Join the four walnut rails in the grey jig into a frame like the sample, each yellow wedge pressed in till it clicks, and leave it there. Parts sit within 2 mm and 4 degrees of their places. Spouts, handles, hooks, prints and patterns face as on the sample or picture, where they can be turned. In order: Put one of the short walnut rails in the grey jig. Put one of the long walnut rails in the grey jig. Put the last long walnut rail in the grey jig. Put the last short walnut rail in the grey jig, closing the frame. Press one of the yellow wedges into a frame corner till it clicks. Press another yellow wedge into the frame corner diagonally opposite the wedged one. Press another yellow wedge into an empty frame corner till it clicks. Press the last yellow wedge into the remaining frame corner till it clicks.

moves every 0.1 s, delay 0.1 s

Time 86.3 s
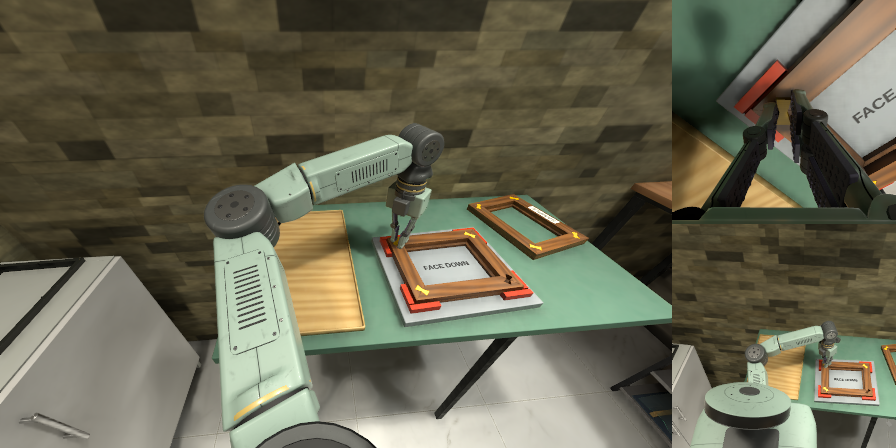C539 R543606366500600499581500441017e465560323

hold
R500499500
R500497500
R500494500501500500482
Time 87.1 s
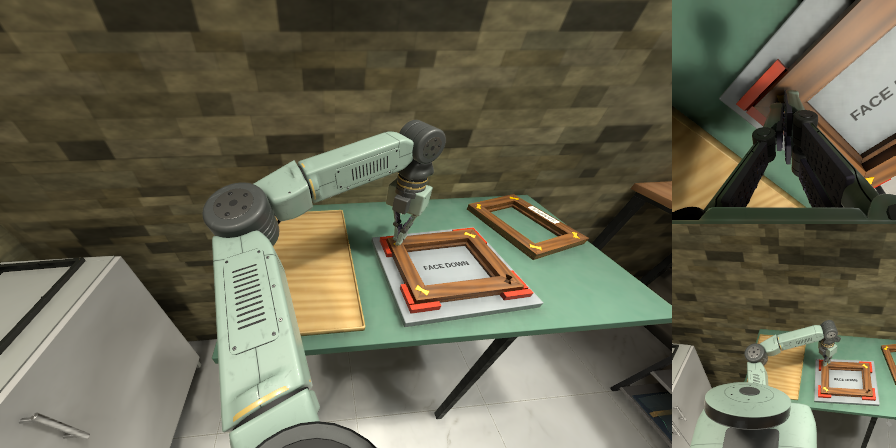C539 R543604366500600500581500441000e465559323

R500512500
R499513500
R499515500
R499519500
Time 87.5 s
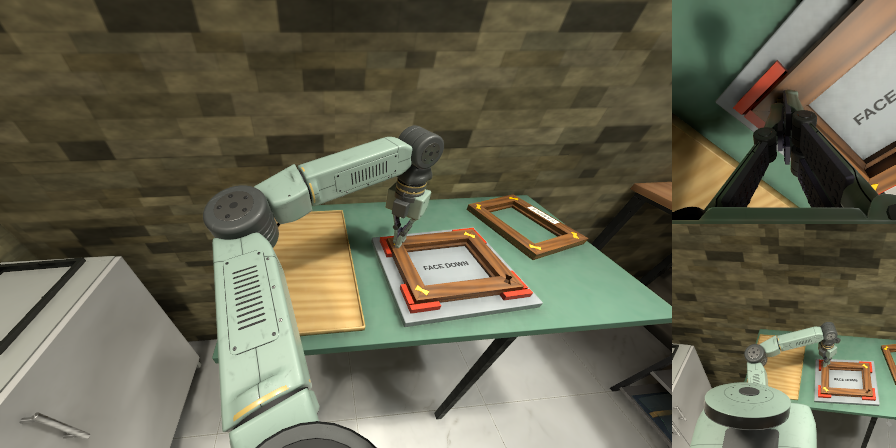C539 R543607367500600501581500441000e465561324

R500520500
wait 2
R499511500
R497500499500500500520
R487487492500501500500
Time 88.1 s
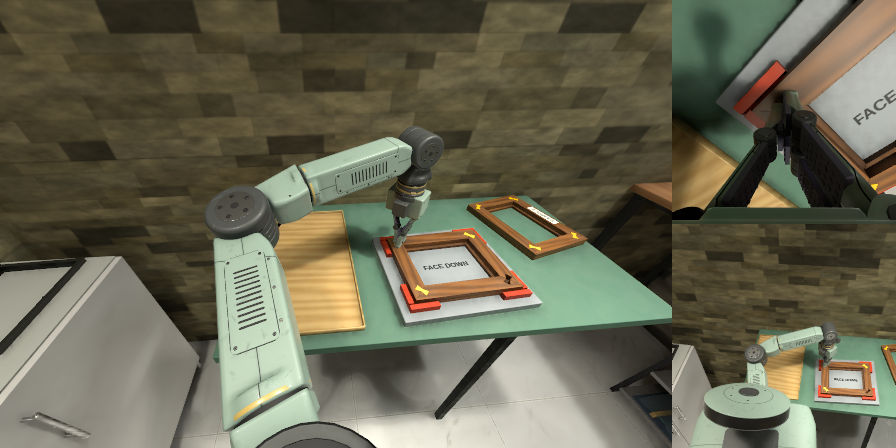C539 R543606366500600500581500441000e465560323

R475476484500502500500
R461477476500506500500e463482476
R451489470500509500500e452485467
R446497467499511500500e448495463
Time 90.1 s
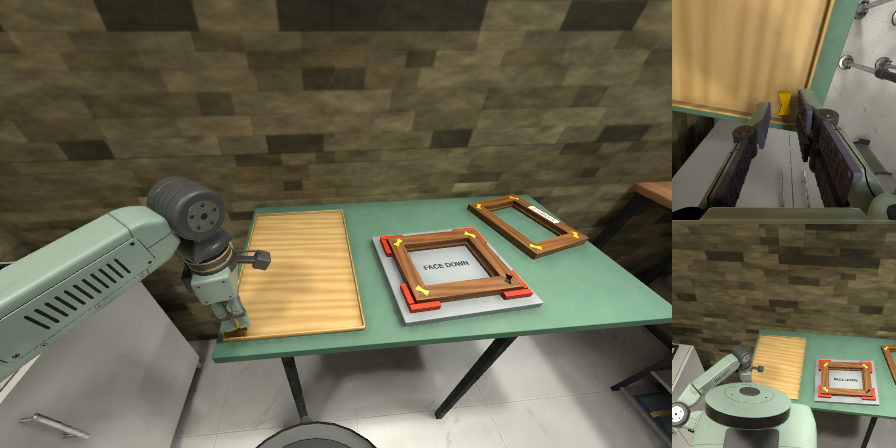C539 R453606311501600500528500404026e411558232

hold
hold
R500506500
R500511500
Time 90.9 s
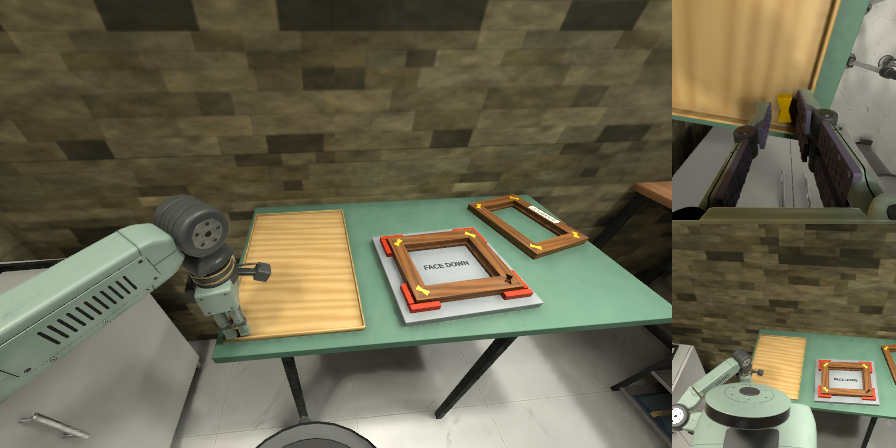C539 R453613311500600500528500404019e411561231

R500501500
hold
hold
R500491500
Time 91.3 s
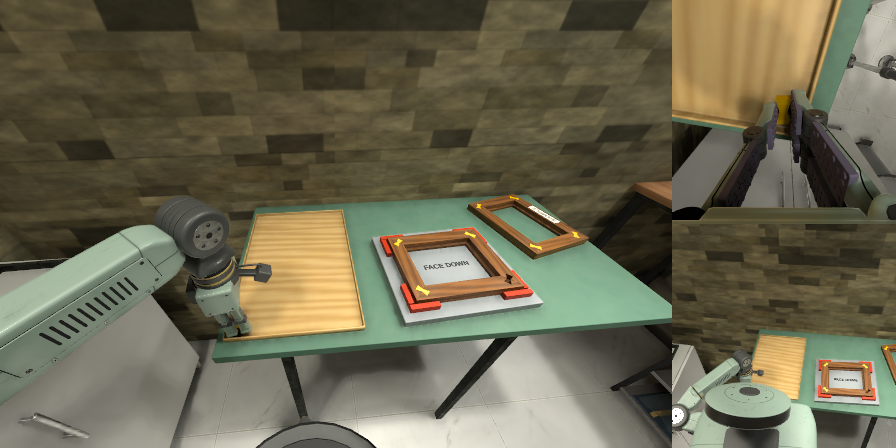C539 R453613311500600500528500404012e411561231

R502479500
R513467502500499500500
R526462505500498500500
R544469508500496500500
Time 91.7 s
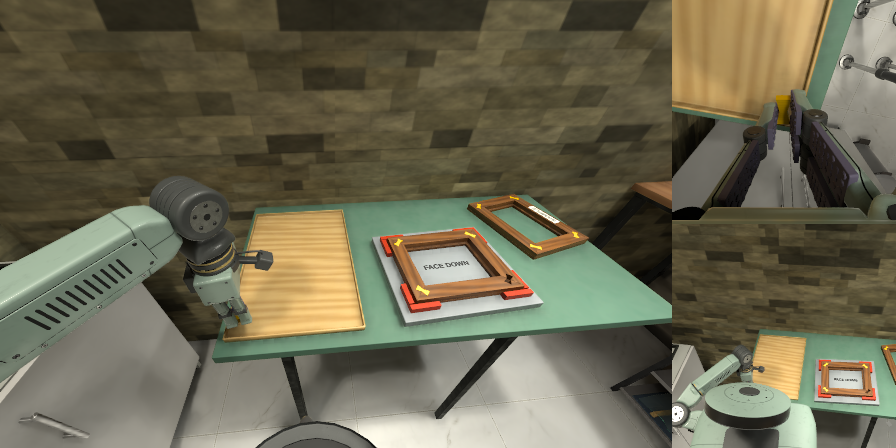C539 R458601312500600501529501404012e412554235

R556483509499493500500
R563493510499492499500e512474549
R564498511500491499500e511489559
R563501511501491499500e512501566
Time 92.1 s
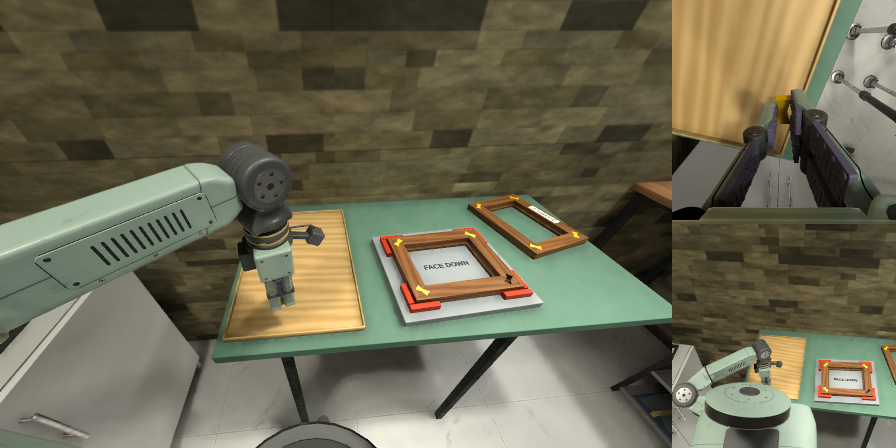C539 R482596316499600500540500408012e417543255

R565501511501491499500e518504571
R564501510500491499500e526500567
R565500511500491499500e534502569
R564500511500491499500e539503565
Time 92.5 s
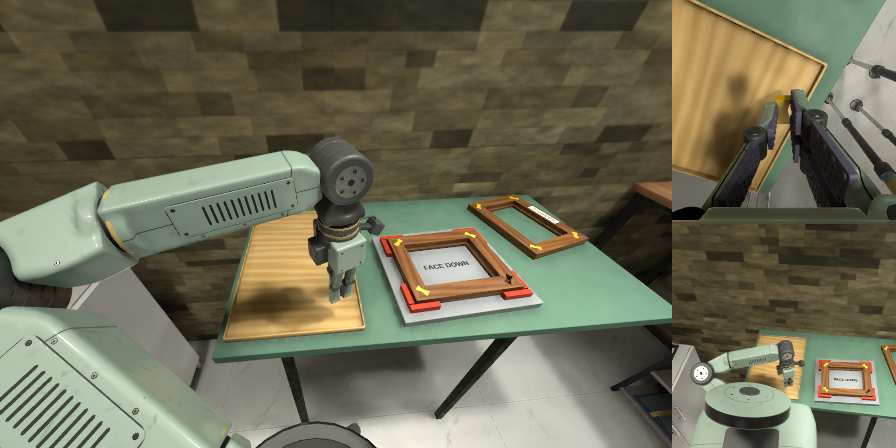C539 R509596320499600500551500414012e427544284

R564500511500491499500e545504562
R564501511501491499500e549503555
R563501510501491499500e552505549
R563501510501491499500e555499540
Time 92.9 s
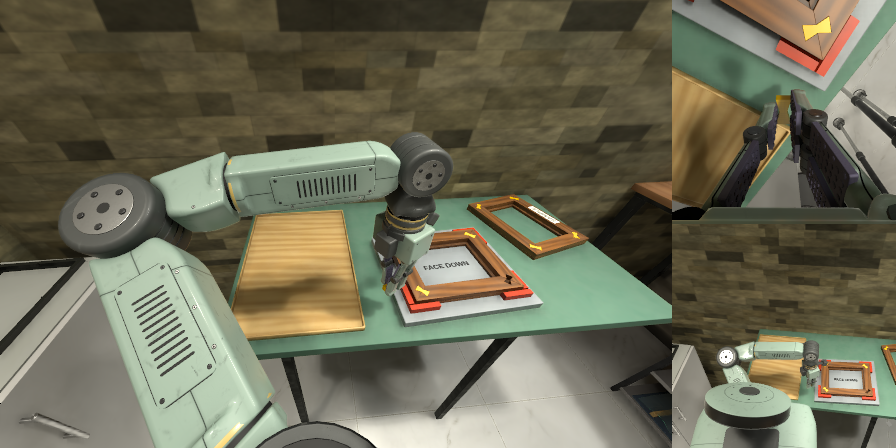C539 R535596325500600500562500421012e447545307

R564500511500491499500e560503538
R563500512501491500500e560506533
R564500511501491499500e562505527
R564501511501491499500
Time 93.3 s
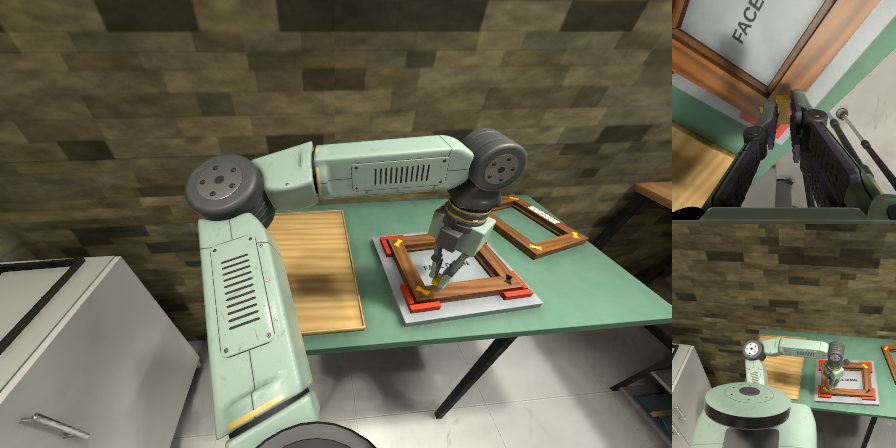C539 R562596329499600499571500430012e473546321

R563500511501491499500
R560500511501492499500
R558502511501493499500
R549504510501495499500
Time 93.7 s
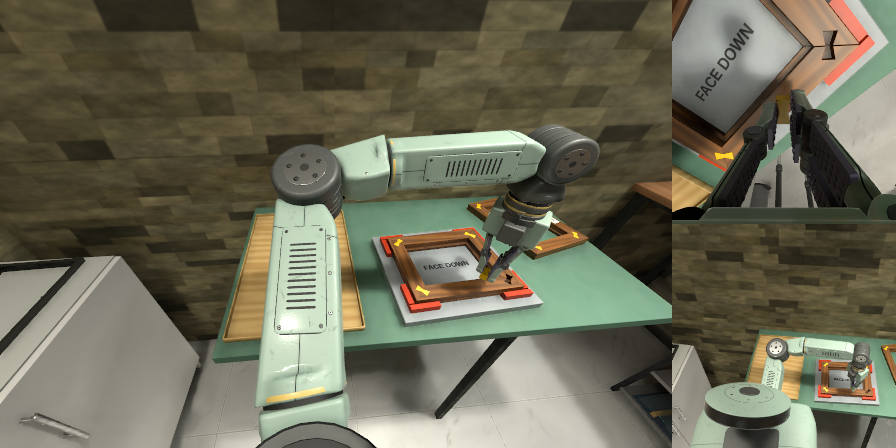C539 R584596333500600499578500438012e492545325

R538505508
R525506505
R514507504
R505505503
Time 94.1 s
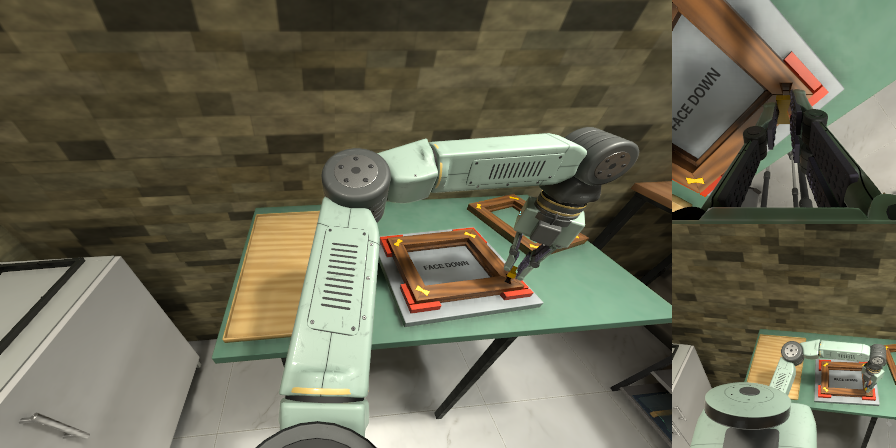C539 R599598335500600500580500441012e509546325

R501502501
hold
hold
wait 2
R500506501
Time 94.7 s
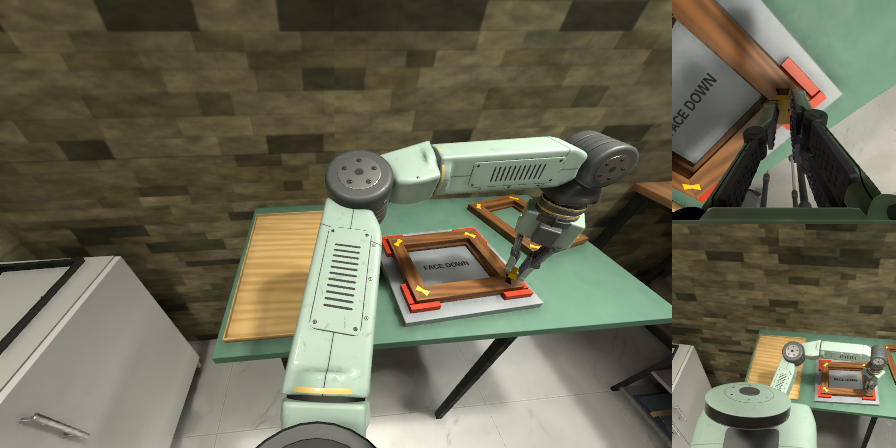C539 R599599336500600500580500440012e510547325

R500511501499499501500
R500512501
R500510500
R500509500
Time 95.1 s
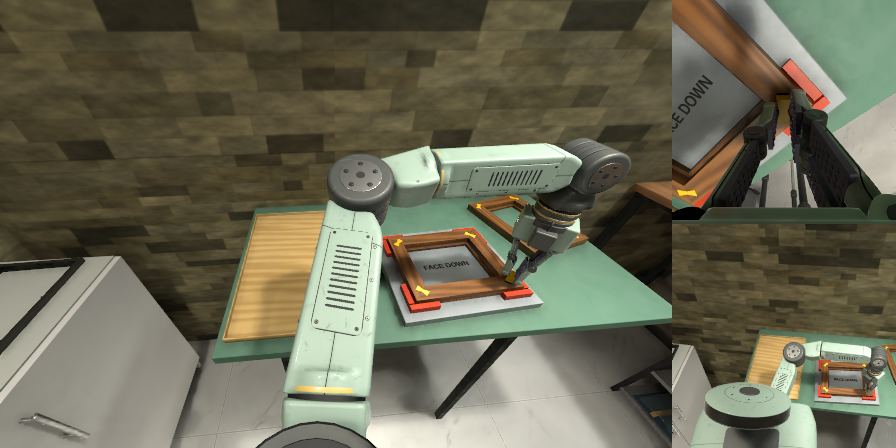C539 R599603336499600499581500441012e510548326

R500508500
hold
hold
hold
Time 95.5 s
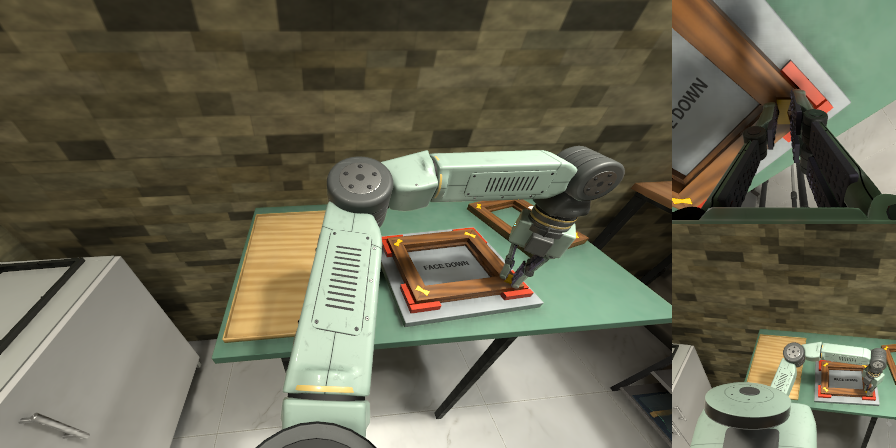C539 R599606336499600499581500441012e510550326

R500500500500500500510
R500500500500500500506
hold
hold
hold
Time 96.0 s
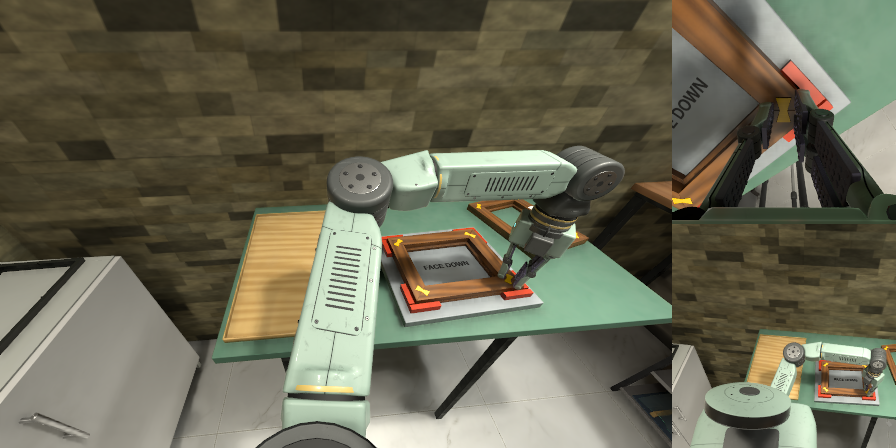C539 R599606336500600499581500441022e510550326

R500498500
R500496500501500499478
R500495500
hold
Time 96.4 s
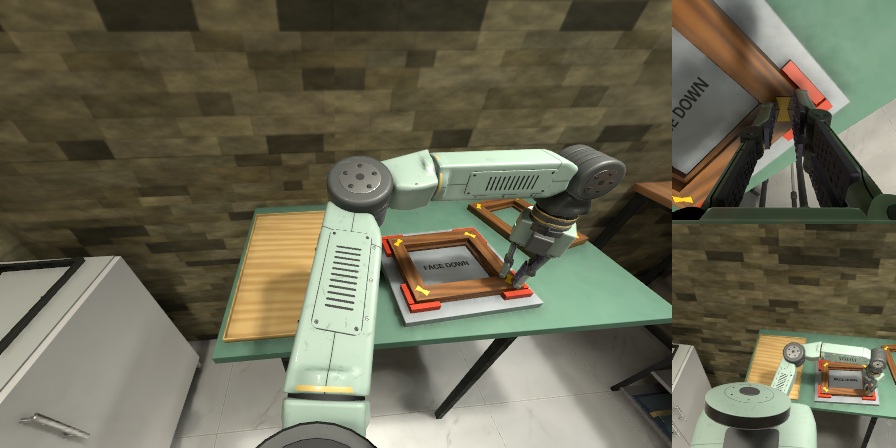C539 R599605336500600500581500441015e510549326

R500502500
R500507500
R500511500
R500513500
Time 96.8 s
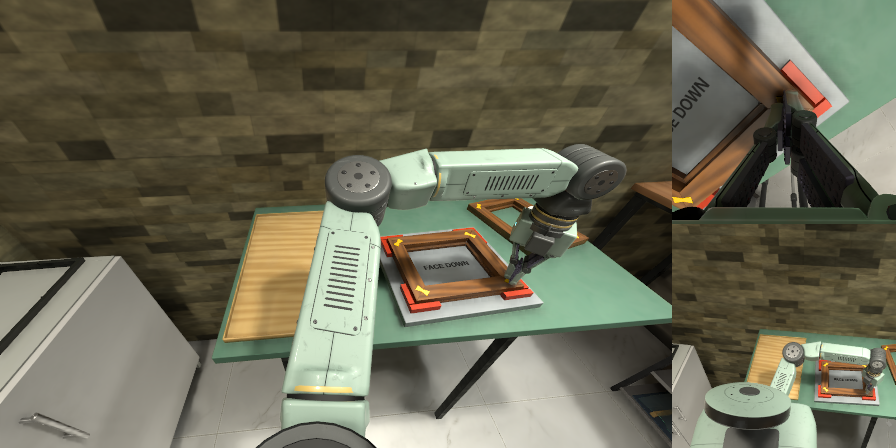C539 R599606336500600500581500441000e510550326

R500515500
R500519500
R500521500
hold
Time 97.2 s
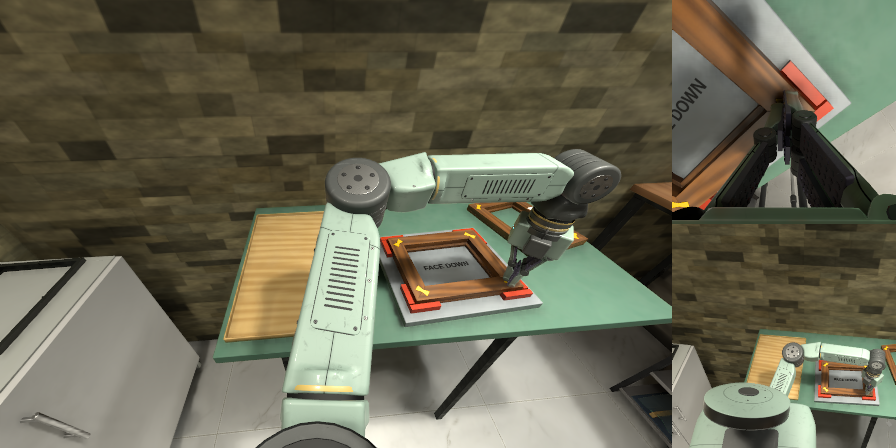C539 R600607336501600500581499441000e510551327

hold
R500510500
R500497500500500501540
R500474500500500501540
R500448499500500500540
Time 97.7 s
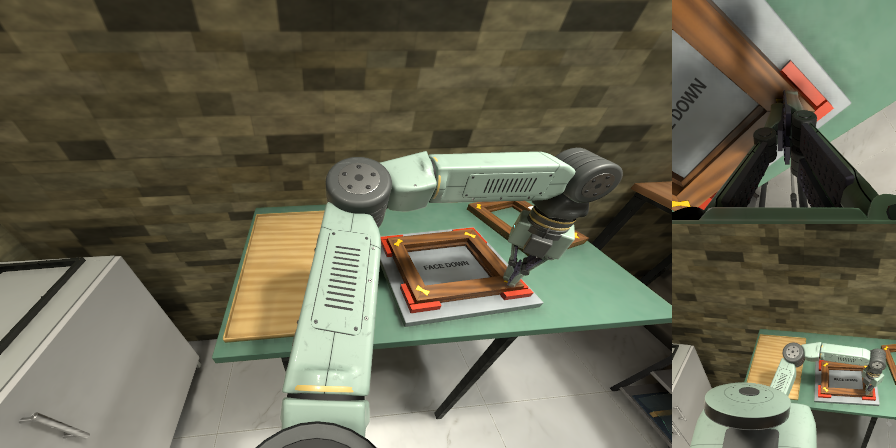C539 R599606336500600500581500441000e510550326

R500436497501500499540
R500439493500500500540
R501453485500501500540
R502470478500501500540
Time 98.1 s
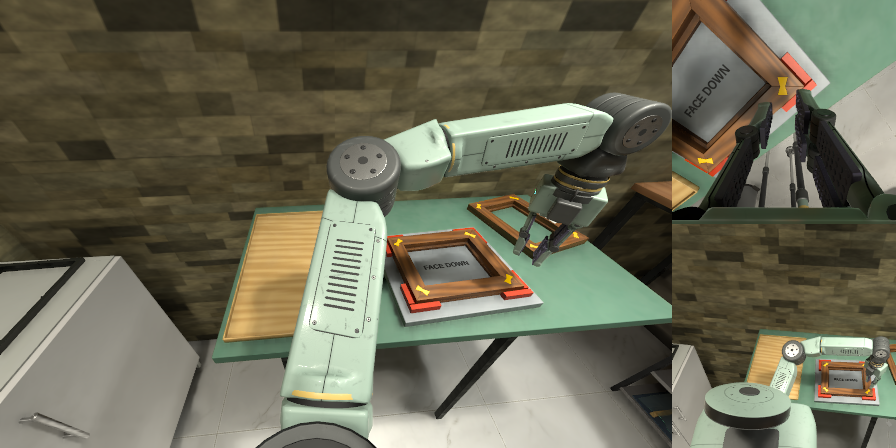C539 R599580334500600500581500441032e512537320

R502487479500500500534
R502495484
R501500492
hold
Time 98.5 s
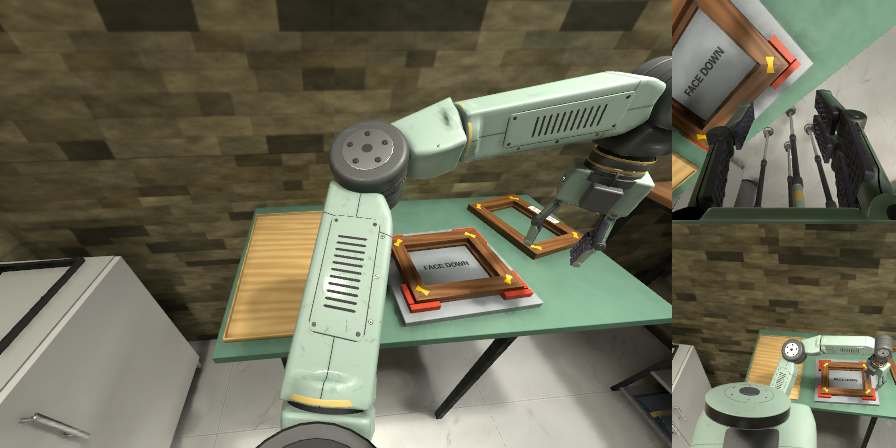C539 R600575326500600500581500441068e512535319

hold
hold
hold
hold
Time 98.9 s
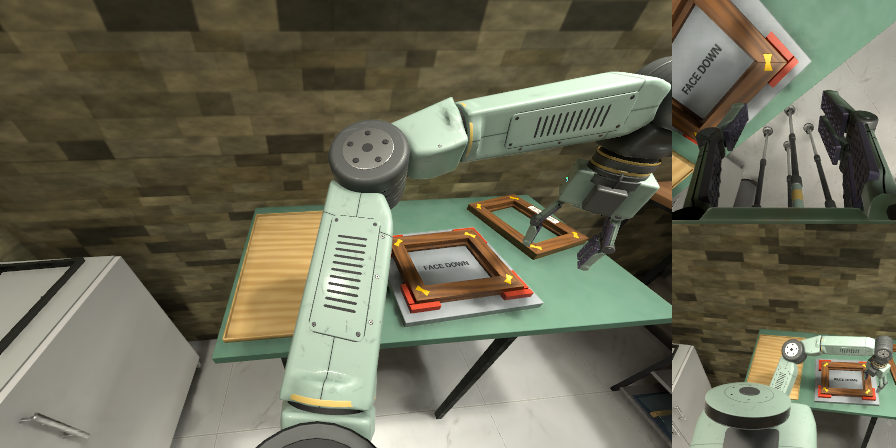C539 R600575326500600500581500441070e512535319

hold
hold
hold
hold
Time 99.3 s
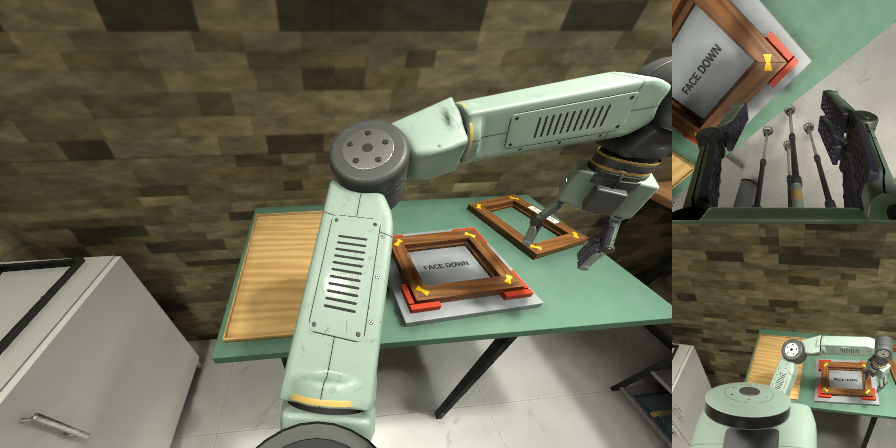C539 R600575326500600500581500441070e513535319

hold
hold
hold
hold
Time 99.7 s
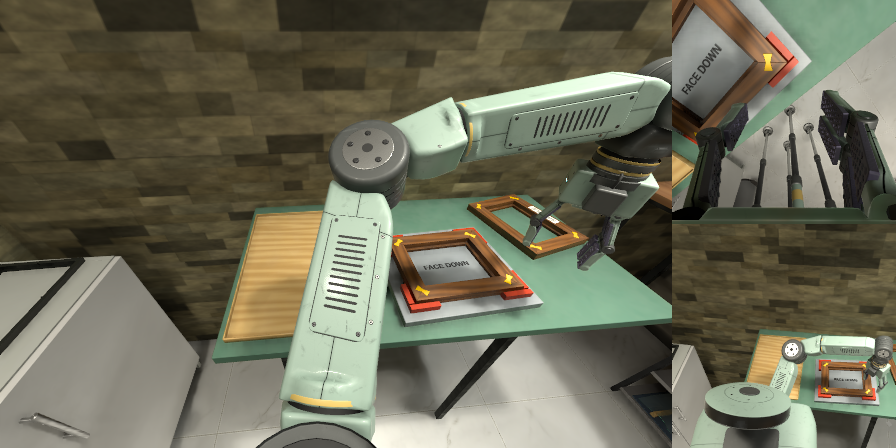C539 R600575326500600500581500441070e513535319

done
